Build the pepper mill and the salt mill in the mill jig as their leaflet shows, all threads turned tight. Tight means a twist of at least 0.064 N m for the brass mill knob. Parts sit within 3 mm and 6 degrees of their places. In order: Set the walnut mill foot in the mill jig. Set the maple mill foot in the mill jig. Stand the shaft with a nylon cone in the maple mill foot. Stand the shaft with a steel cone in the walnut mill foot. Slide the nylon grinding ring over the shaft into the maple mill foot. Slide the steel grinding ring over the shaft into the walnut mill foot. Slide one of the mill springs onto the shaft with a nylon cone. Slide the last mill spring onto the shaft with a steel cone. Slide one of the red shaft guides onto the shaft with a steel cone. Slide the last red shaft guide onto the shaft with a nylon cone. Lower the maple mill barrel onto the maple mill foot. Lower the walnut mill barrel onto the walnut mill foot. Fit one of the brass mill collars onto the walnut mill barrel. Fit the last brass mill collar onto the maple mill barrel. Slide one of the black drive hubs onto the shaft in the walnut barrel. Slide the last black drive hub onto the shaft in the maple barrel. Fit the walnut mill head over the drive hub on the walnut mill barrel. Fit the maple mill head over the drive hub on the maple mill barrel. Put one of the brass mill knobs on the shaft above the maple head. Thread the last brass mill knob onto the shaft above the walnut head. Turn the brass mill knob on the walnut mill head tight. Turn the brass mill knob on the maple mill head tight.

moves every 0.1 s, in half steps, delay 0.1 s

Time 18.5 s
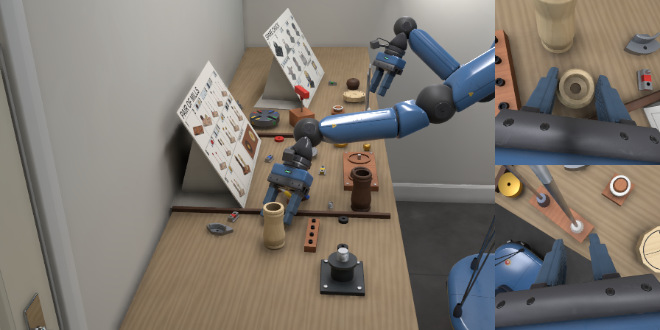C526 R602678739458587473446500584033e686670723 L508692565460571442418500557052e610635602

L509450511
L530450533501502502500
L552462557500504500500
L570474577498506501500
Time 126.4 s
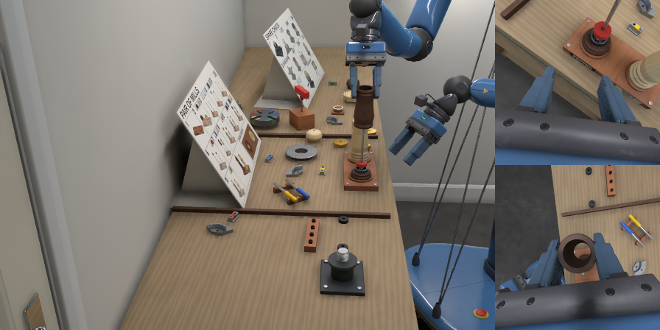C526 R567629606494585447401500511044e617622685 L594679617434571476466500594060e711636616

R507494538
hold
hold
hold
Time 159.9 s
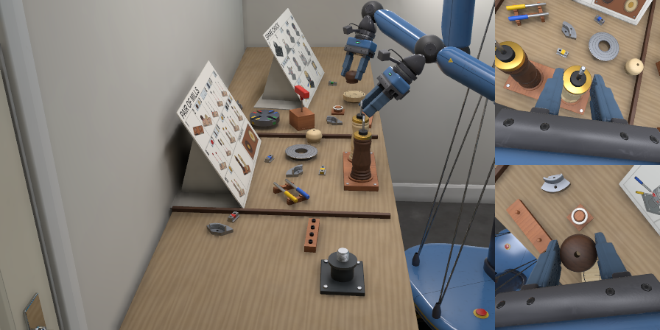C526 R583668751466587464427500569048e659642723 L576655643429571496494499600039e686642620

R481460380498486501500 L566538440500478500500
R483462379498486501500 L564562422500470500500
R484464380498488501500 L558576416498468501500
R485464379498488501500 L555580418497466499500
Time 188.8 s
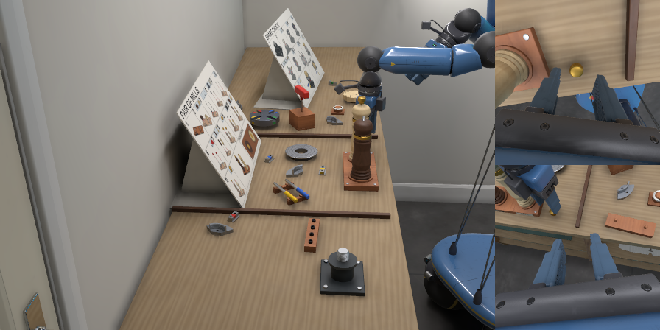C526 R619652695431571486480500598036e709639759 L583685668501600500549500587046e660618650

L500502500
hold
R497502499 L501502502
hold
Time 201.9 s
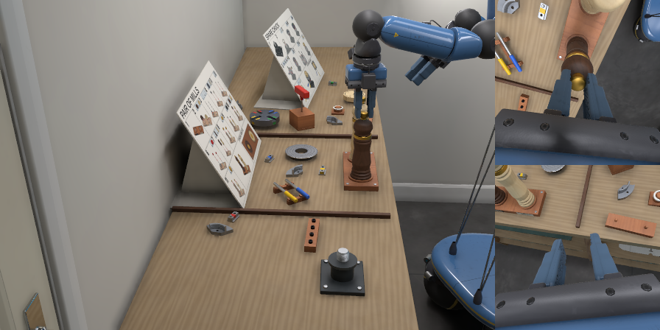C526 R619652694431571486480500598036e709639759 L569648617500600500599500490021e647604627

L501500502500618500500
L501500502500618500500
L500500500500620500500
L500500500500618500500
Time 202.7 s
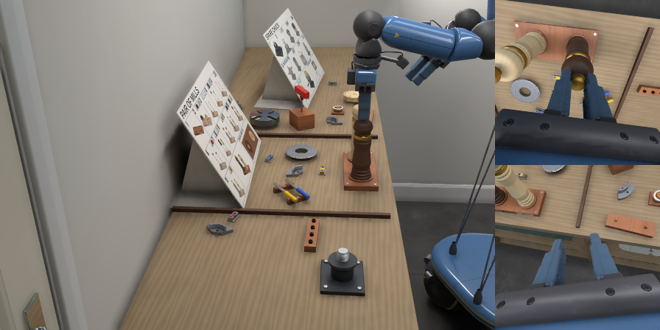C526 R619652694431571486480500598036e709639759 L569649617500600500468500405021e647604627

L500500500500620500500
L500500500500618500500
L500500500500618500500
L500500500500618500500
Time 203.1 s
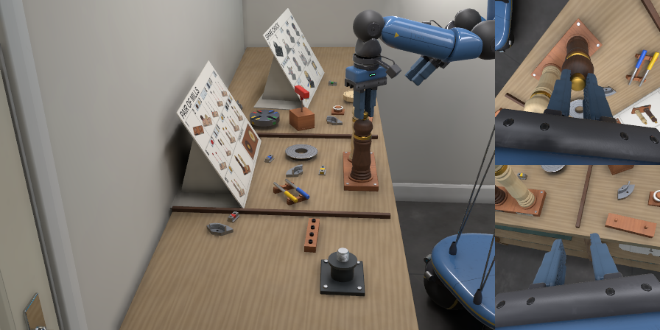C526 R619652694431571486480500598036e709639759 L569649617500600500406500467021e647604627

L500500500500618500500
L500500500500618500500
L501500502500620500500
L501500502500620500500
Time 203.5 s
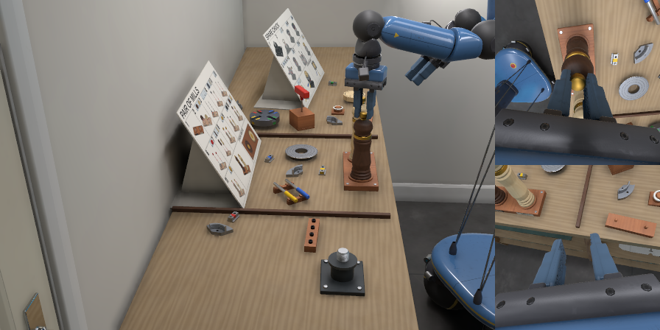C526 R619652694431571486480500598036e709639759 L569649617500600500415500553021e647604627

L500500500500610500510
L500500500500568500507
L500500500500524500500
hold
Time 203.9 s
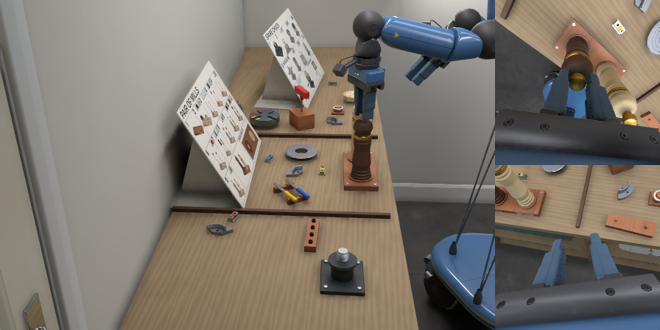C526 R619652694431571486480500598036e709639759 L569649617500600500464500593031e647604627

hold
hold
hold
hold
L500498500500450500500
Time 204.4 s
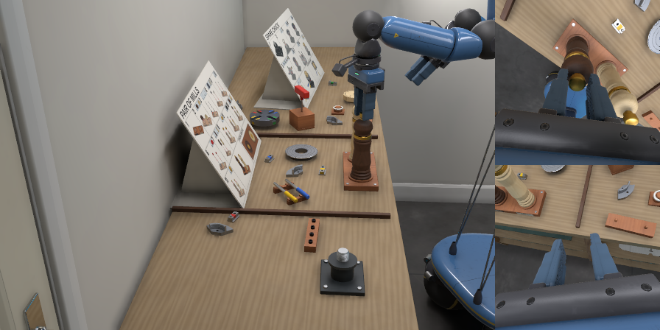C526 R619652694431571486480500598036e709639759 L569649617500600500465500593028e647604627

L500500500500400500500
L502500499500382500500
L503500501500382500500
L500498500500382500500
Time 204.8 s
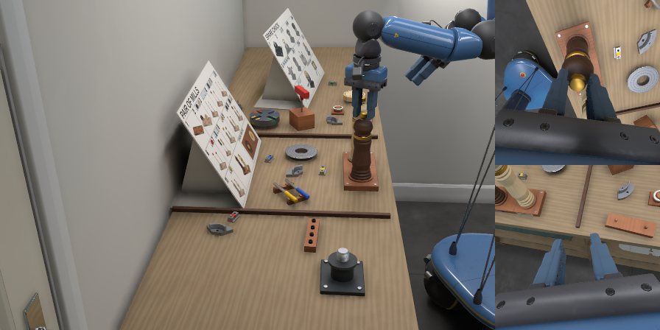C526 R619652694431571486480500598036e709639759 L569649617500600500412500548028e647604627

L500500500500382500500
L500500500500380500500
L500500500500382500500
L500498500500382500500
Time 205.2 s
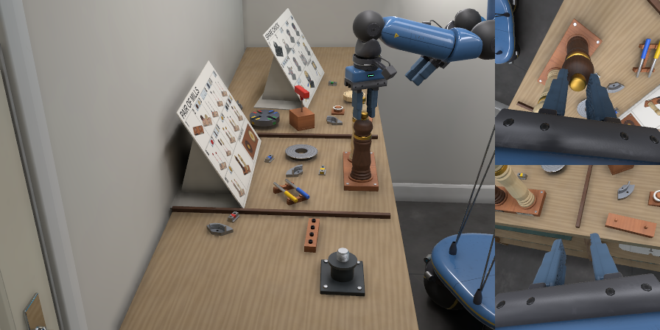C526 R619652694431571486480500598036e709639759 L569649617500600500408500461028e647604627

L500498500502382499500
L501500502502382499500
L500500500500382500500
L500500500500382500500
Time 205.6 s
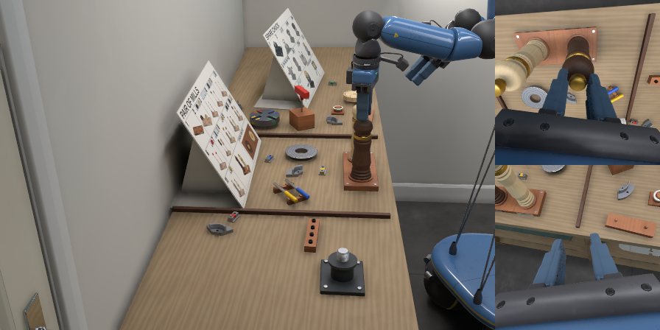C526 R619652694431571486480500598036e709639759 L569649617500600501473501404028e647604627

L500498500500382500500
L502498499500382500500
L503500501500380500500
L501500502500380500500
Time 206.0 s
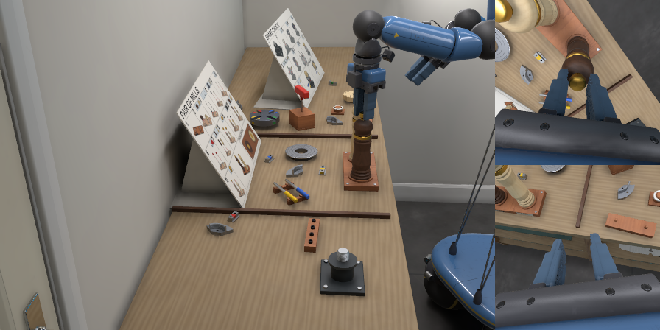C526 R619652694431571486480500598036e709639759 L569649617500600500558500419028e647604627

L500500500500382500500
L500498500500382500500
L500500500502382499500
L500500500500382500500
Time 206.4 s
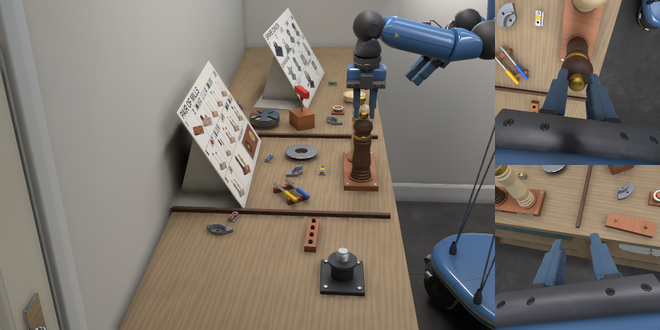C526 R619652694431571486480500598036e709639759 L569649617500600500600500496028e647604627

L500500500500380500500
L500498500500382500500
L500498500500382500500
L500500500500382500500
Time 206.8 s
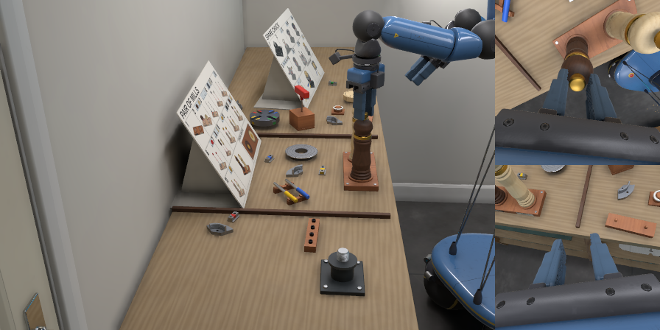C526 R619652694431571486480500598036e709639759 L569649617500600500566500575028e647604627

L500500500500390500486
L500500500500432500500
L500498500500476500500
hold
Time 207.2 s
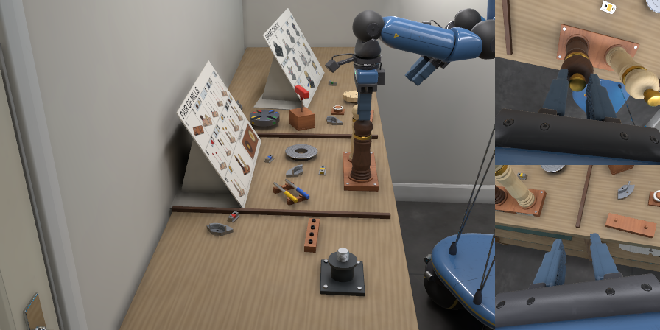C526 R619652694431571486480500598036e709639759 L569649617500600500507500600028e647604627

hold
hold
L503500501500508500500
L503500501500550500500
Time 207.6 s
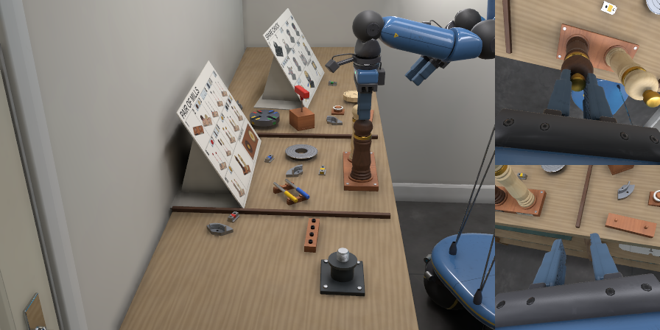C526 R619652694431571486480500598036e709639759 L569649617500600500508500600021e647604627

L500500500500594500490
L500500500500614500500
L500500500500618500500
L500500500500618500500
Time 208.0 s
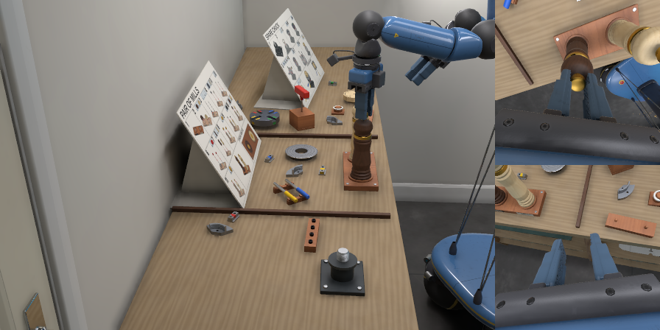C526 R619652694431571486480500598036e709639759 L569649617500600500570500572021e647604627

L500500500500618500500
L500500500501618502500
L500500500501618502500
L500500500500620500500
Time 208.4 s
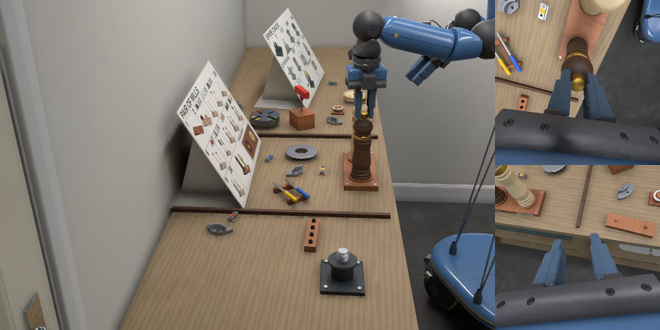C526 R619652694431571486480500598036e709639759 L569649617500600500599500490021e647604627

L500500500500620500500
L500500500501618502500
L500500500501618502500
L501500502501618502500
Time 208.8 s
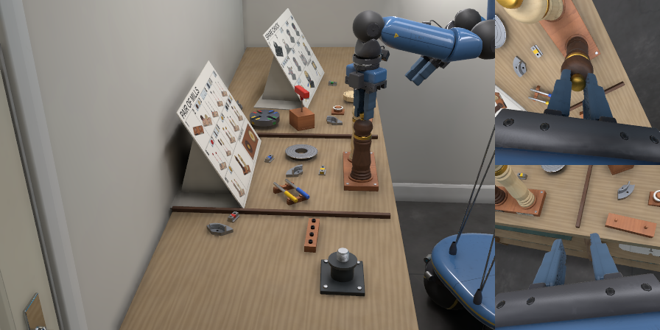C526 R619652694431571486480500598036e709639759 L569649617500600500554500416021e647604627

L501500502500618500500
L499500503500620500500
L498500501500618500500
L500500500500618500500
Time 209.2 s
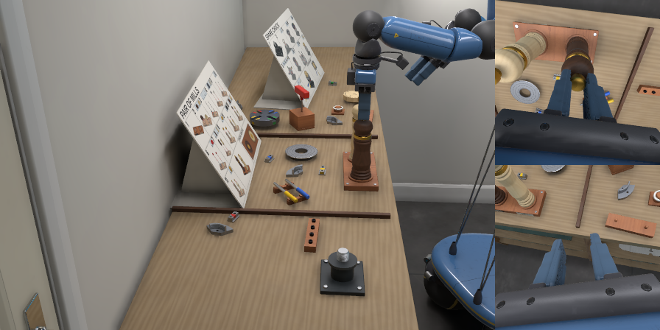C526 R619652694431571486480500598036e709639759 L569649617500600500467500406021e647604627

L500500500503618501500
L500500500503618501500
L501500502500618500500
L501500502500620500500
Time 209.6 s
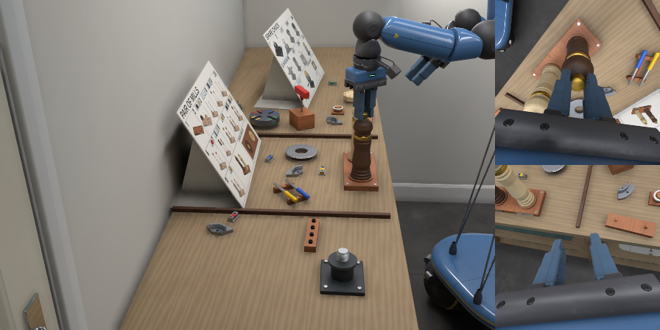C526 R619652694431571486480500598036e709639759 L569649617500600500406500467021e647604627

L500500500500618500500
L500500500500618500500
L500500500500618500500
L500500500501620502500
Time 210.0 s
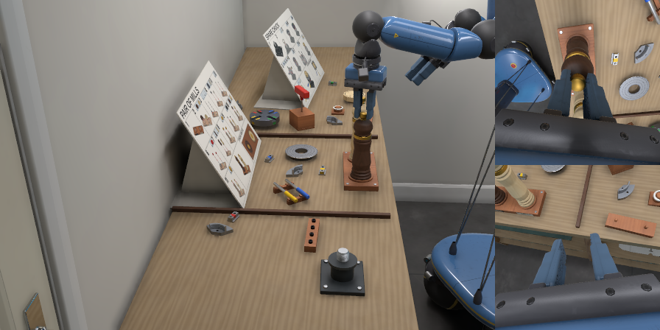C526 R619652694431571486480500598036e709639759 L569649617500600500415500553021e647604627

L500500500501612502510
L501500502500568500507
L501500502500524500500
hold
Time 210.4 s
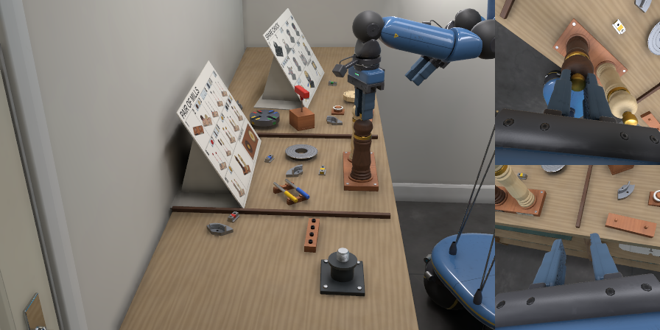C526 R619652694431571486480500598036e709639759 L569649617500600500464500593021e647604627

hold
hold
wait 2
L500498500500450500500
L500498500500400500500
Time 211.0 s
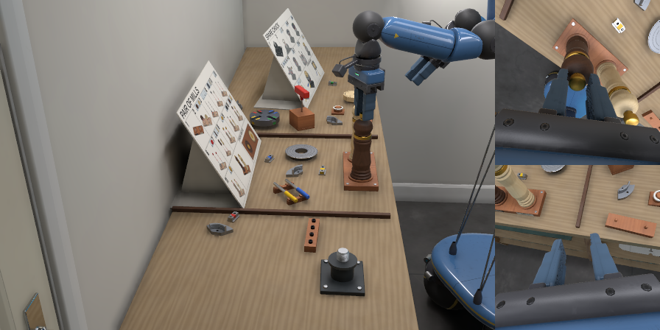C526 R619652694431571486480500598036e709639759 L569649617500600500460500592028e647604627

L500498500500382500500
L500500500500382500500
L500500500500382500500
L500500500500382500500
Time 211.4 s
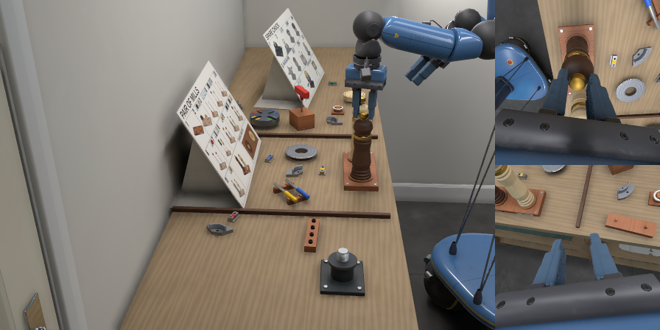C526 R619652694431571486480500598036e709639759 L569649617500600500404500527028e647604627

L500500500500382500500
L500500500500380500500
L500498500502380499500
L500498500502382499500
